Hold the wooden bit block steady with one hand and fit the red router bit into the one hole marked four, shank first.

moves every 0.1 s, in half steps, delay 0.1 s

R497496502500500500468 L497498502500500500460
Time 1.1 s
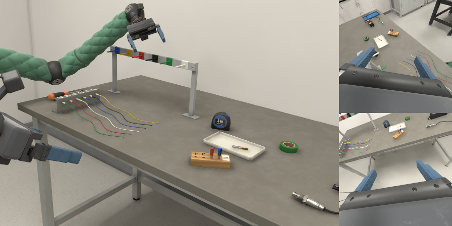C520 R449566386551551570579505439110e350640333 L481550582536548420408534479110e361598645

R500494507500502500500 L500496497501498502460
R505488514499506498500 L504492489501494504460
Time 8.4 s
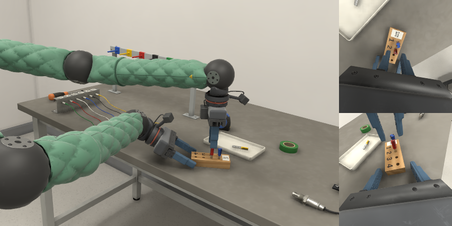C520 R524620481588547493492501400078e433568369 L536606478502600500498500400028e420562534

R498496501497502500460 L494518502
R497498502498500501460 L494524502498498501500
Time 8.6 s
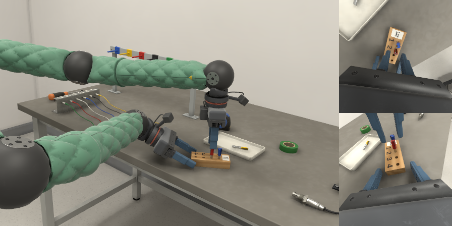C520 R524620481588546492491500400077e433568369 L536608478502600500498500400028e420563535

R497496500500500500460 L493526500
R497496500500500500460 L494524502500500500500
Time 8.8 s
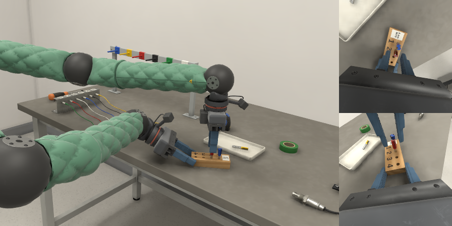C520 R524620482588547492491500400050e433568370 L536611478501600500499500400028e420564534

R498496501500500500490 L494520502
R497496502500500500490 L493508500
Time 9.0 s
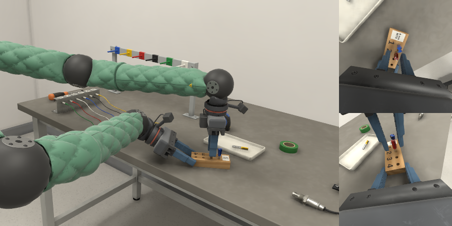C520 R524620481588547492491500400050e433568369 L536614478501600500499500400028e420566534

R497496502500500500490 L494500502
L494496502
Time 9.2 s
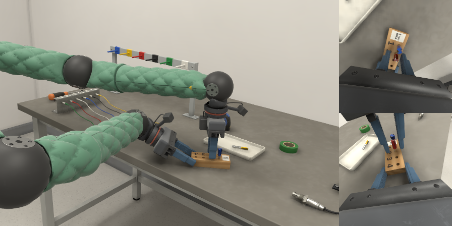C520 R524620481588547492491500400050e433568370 L536615478501600500499500400028e420566534

hold
hold
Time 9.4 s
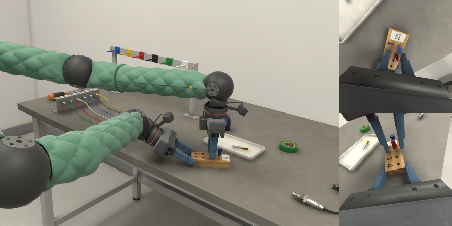C520 R524620481588547492491500400050e433568370 L536615478501600500499500400028e420566534

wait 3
L494496502500500500472
L493496500
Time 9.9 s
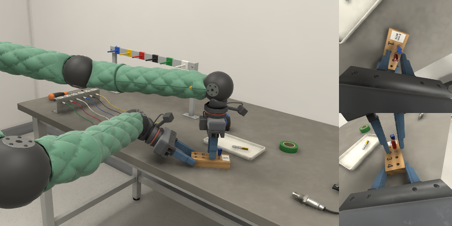C520 R524620481588547492491500400050e433568370 L536615478501600500499500400028e420566534

hold
hold
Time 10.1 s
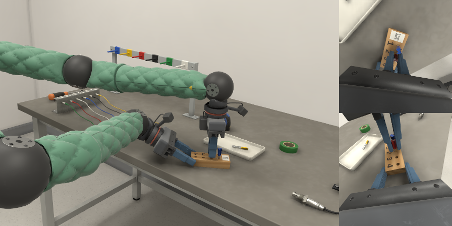C520 R523620481588547492491500400050e433568370 L536615478501600500499500400011e420566533

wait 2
L494496502
hold
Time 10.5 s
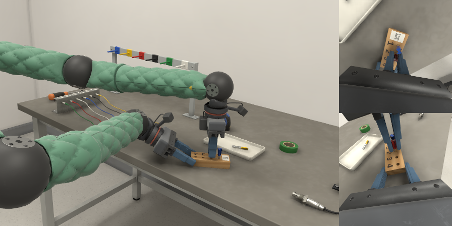C520 R523620481588547492491500400050e433568370 L536615478501600500499500400011e420566534

hold
L494486502
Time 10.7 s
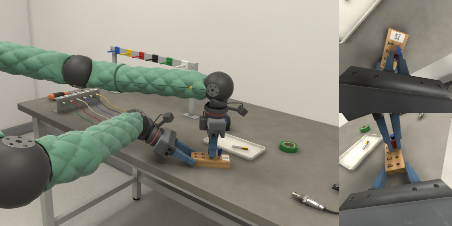C520 R524620481588547492491500400050e433568370 L536615478501600500499500400011e420566533

L494474502
L493466500
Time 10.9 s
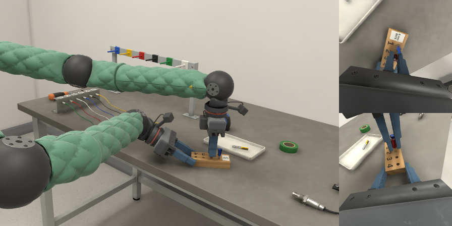C520 R524620481588547492491500400050e433568370 L536613478501600500499500400011e420566533

L491466502
L484468502
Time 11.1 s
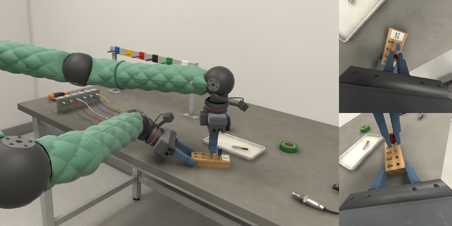C520 R524620481588547492491500400050e433568370 L536610478501600500499500400011e420564533

L475472504
L465484506
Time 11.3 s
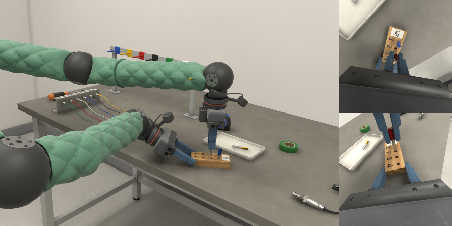C520 R524620481588547492491500400050e433568370 L535607478502600500499500400011e420564535

L455494506
L454500505
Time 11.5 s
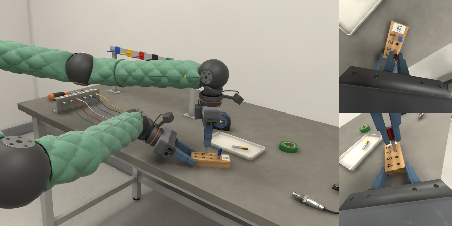C520 R524620481588547492491500400050e433568370 L531606479502600500499500400011e420566541

L460504503
L474508502498500501500
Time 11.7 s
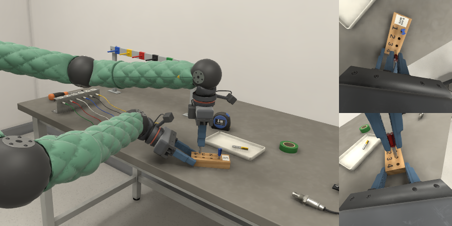C520 R524620481588547492491500400050e433568370 L526607479502600500499500400011e420570547

L487512502
hold
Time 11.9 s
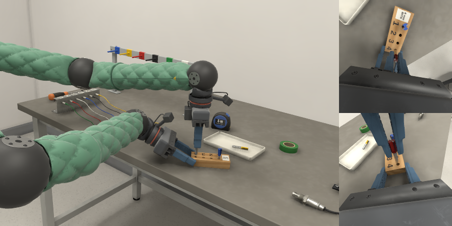C520 R524620481588547492491500400050e433568369 L524608479501600500499500400011e419572550

L496500501
hold
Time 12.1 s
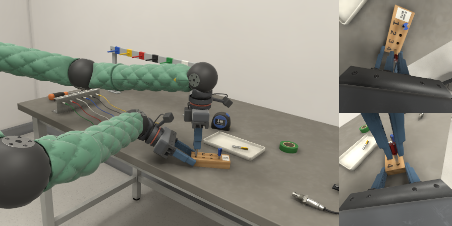C520 R524620481588547492491500400050e433568369 L524609479501600500499500400011e419573550

hold
hold
hold
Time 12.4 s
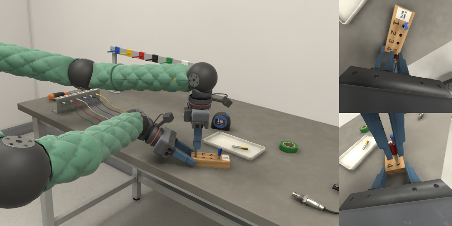C520 R524620482588547492491500400050e433568370 L524609479501600500499500400011e419573551

hold
L496494501
L493492500
hold
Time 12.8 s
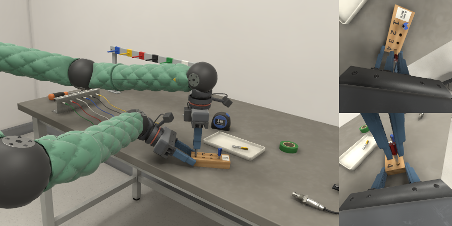C520 R524620481588547492491500400050e433568370 L524609479501600500499500400011e419573551

hold
L497500502
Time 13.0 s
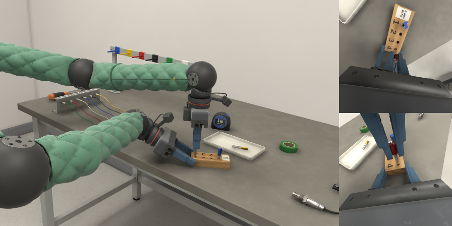C520 R524620481588547492491500400050e433568369 L524608479501600500499500400011e419573551

L498504501
L498508501
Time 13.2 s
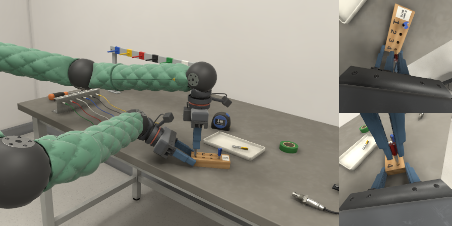C520 R524620481588547492491500400050e433568369 L524609479501600500499500400011e419573551

L496508501
hold
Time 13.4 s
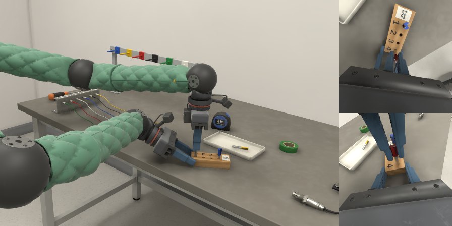C520 R524620481588547492491500400050e433568369 L524610479501600500499500400011e419573551

hold
hold
L497494502
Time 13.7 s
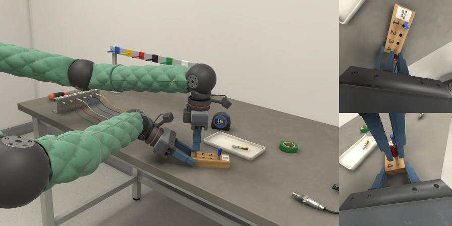C520 R523620481588547492491500400050e433568370 L524610479502600500499500400011e419574551

L496488501
L496488501
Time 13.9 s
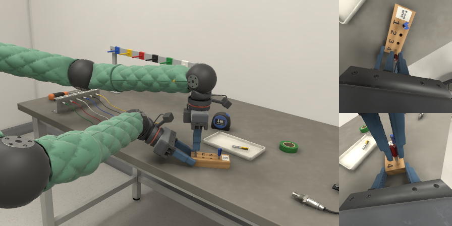C520 R524620481588547492491500400050e433568370 L524610479501600500499500400011e419573551

hold
hold
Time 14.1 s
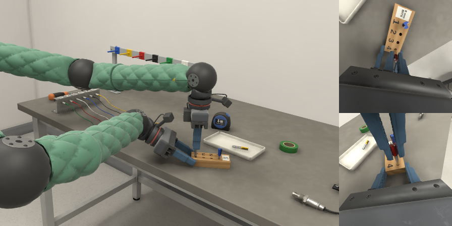C520 R524620481588547492491500400050e433568370 L524609479501600500499500400011e419573551

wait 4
L498498501
L500500503
L498504501
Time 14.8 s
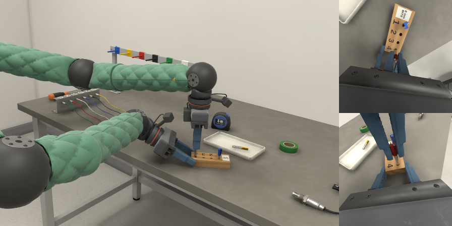C520 R524620481588547492491500400050e433568369 L524609479501600500499500400011e419573551

L497506500
L496504501
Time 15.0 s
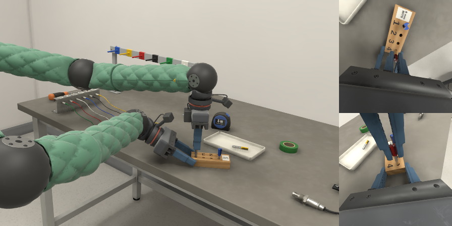C520 R524620481588547492491500400050e433568369 L524610479501600500499500400011e419573551

hold
hold
